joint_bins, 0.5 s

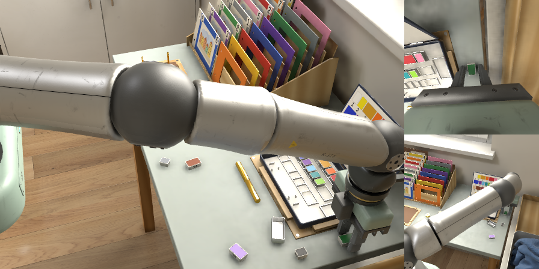R joints 41 78 46 59 -53 62 -173, 671 -237 17, 0 0 -100, -7 -100 0, 30. Torso joints 542. Base. Camera 265 -644 726, 23 71 -67, 95 -30 0

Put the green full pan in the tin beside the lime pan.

128 127 128 129 129 129 130 38 128 128 128 128
